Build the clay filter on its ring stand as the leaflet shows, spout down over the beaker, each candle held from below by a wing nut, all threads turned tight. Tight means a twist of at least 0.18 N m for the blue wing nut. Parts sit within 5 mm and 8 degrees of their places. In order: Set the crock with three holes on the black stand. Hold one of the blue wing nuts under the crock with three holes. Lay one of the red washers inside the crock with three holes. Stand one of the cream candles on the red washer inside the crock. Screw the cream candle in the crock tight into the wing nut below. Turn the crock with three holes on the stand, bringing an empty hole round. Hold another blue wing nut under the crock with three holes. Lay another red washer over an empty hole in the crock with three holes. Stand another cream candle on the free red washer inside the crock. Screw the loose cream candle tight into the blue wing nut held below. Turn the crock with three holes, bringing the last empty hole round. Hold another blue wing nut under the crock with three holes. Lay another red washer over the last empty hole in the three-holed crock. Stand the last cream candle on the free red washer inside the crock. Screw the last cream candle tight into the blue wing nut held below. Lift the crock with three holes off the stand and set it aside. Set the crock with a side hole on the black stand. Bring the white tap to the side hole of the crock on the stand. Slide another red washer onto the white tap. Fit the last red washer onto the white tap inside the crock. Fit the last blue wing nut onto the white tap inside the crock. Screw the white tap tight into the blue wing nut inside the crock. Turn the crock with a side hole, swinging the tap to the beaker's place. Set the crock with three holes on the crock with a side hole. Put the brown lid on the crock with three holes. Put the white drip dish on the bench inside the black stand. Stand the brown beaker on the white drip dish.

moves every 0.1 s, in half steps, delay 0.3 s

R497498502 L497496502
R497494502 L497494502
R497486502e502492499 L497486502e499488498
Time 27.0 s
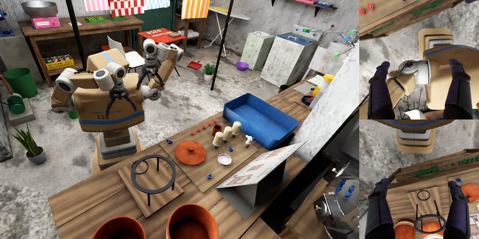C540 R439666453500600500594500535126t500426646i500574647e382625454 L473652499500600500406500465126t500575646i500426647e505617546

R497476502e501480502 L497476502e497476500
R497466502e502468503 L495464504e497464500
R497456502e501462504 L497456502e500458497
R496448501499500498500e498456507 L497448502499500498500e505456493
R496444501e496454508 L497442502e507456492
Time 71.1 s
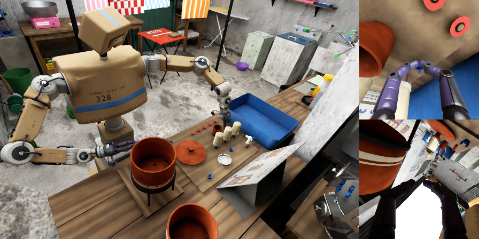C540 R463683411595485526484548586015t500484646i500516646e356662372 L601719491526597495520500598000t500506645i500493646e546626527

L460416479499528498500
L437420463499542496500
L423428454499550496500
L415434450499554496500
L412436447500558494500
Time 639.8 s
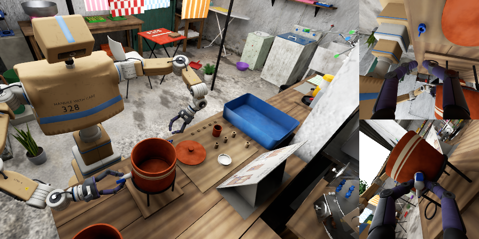C540 R458682361591494541527584453014t500485645i500515646e346656349 L512699454439575474553515417006t500514644i500491644e514621506

hold
hold
Rt500526487i500462477 L497496500
hold
hold
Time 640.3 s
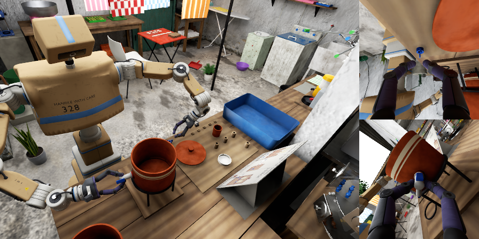C540 R458681361591494541527584453014t500485645i500515646e346656349 L515709458438575476536500407014t500516646i500485647e515626501

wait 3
L493516493499506499500
L488534489499510499500
L486538489500510500500
L487532493500506500500
L489524495
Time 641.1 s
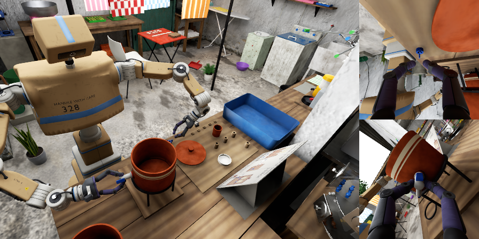C540 R458682361591494541527584453014t500485645i500515646e346656349 L514712457438575478533500405015t500516646i500485647e515628498

L491516497
L494508500
hold
hold
Lt500495500i500505500
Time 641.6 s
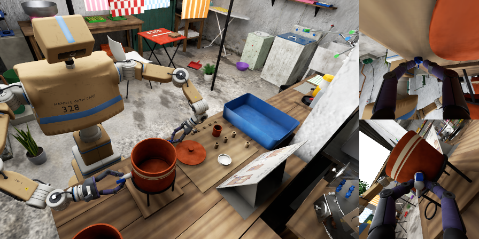C540 R458681361591494541527584453014t500485645i500515646e346656349 L512719456437575480530500405015t500516646i500485647e515632495

hold
Lt500494500i500506500
Lt500494500i500506500
Lt500495500i500506500
Lt500499499i500502499
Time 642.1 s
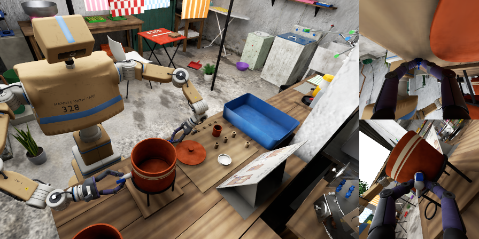C540 R458681361591494541527584453014t500485645i500515646e346656349 L513719456437575480530500405005t500511646i500489647e515632496

Lt500490494i500517491
Lt500480488i500530481
Lt500473483i500538472
Li500537473
Li500537474
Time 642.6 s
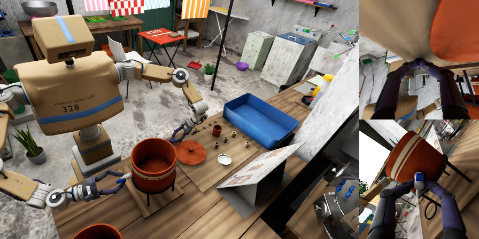C540 R458681361591494541527584453014t500485645i500515646e346656349 L513719456437575480530500405000t500508645i500493646e515632496

Lt500475485
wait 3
L496496499
hold
L496496499
hold
L497496500
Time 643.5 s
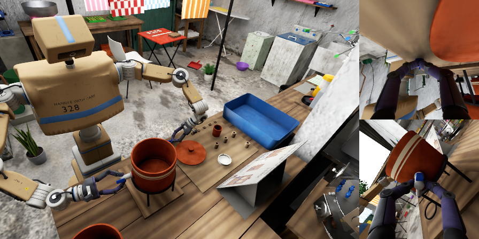C540 R458681361591494541527584453014t500485645i500515646e346656349 L512719455437575480530500405000t500507645i500493646e515632495

hold
L497492500
L496480502
L496470502
L497468500
L496458499503498500500
L494436495507490501500
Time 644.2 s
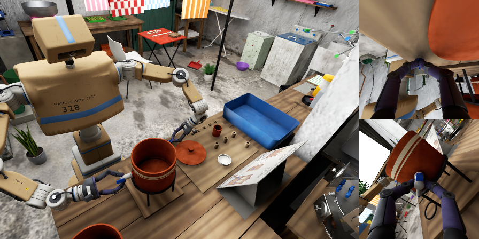C540 R458681361591493541527584453014t500485645i500515646e346656349 L512716455437575480530500405000t500507645i500493646e515630497

L490414485516474507500
L482404467529454513500
L477400451539438517500e498458514
L476400441544428520500e495456509
L473398439547424526500e494462497
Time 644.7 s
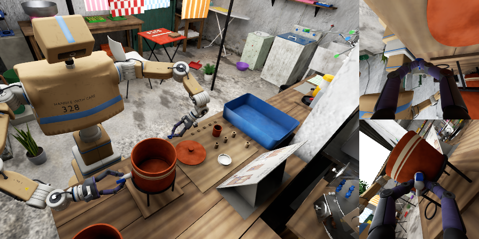C540 R458681361591493541527584453014t500485645i500515646e346656349 L512701452438576477543508410000t500507645i500493646e515622502

L474404440547424528500e494464489
L474404440549424533500e492458482
L474406443550424534500e491458475
L476410444549426535500e489462468
L477408443551426537500e488460461
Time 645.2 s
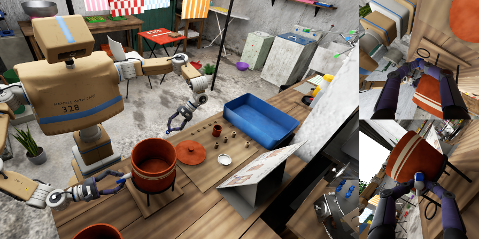C540 R458681361591493541527584453014t500485645i500515646e346656349 L506676437441574469580549465000t500507645i500493646e513611503

L476412441552430538500e484458450
L474416434553430540500e480458437
L471428426555432538500e475462427
L466442413555432538500e471472409
L463462402558434538500e464484395
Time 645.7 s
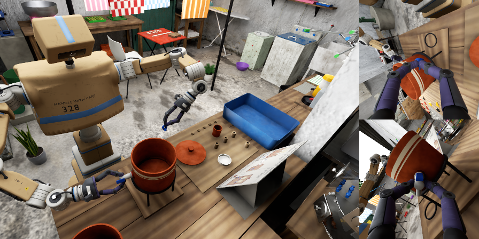C540 R458682361591493541527584453014t500485645i500515646e346656349 L500650419440571464552569550000t500507645i500493646e509601493

L460484394559436537500e451496374
L459498392556438534500e437506369
L459506389556440531500e423522364
L462510398547448526500t500476486i500537473
L468514417527468515500
